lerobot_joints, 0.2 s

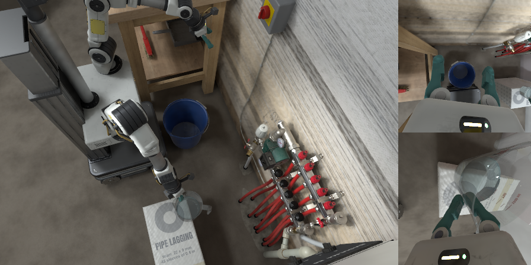R joints 70 30 4 132 26 -2 -119, 210 -511 523, 15 -32 -94, 42 -84 35, 4. L joints -26 5 -12 101 3 40 -2, 523 54 825, 54 -15 -83, -26 -97 0, 72. Torso joints 323. Camera 174 -757 1705, 17 40 -90, 95 -31 4
{"right_j1.pos": 69.9, "right_j2.pos": 29.5, "right_j3.pos": 3.9, "right_j4.pos": 132.0, "right_j5.pos": 25.9, "right_j6.pos": -2.4, "right_j7.pos": -119.3, "right_grip.pos": 5, "left_j1.pos": -25.9, "left_j2.pos": 5.4, "left_j3.pos": -11.9, "left_j4.pos": 100.6, "left_j5.pos": 2.6, "left_j6.pos": 39.9, "left_j7.pos": -2.1, "left_grip.pos": 100, "t1.pos": 322.6}

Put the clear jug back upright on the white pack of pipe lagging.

{"right_j1.pos": 76.2, "right_j2.pos": 28.9, "right_j3.pos": 2.2, "right_j4.pos": 131.1, "right_j5.pos": 25.6, "right_j6.pos": -1.8, "right_j7.pos": -117.1, "right_grip.pos": 0, "left_j1.pos": -25.9, "left_j2.pos": 5.4, "left_j3.pos": -11.9, "left_j4.pos": 100.7, "left_j5.pos": 2.6, "left_j6.pos": 39.8, "left_j7.pos": -2.2, "left_grip.pos": 100, "t1.pos": 322.8}
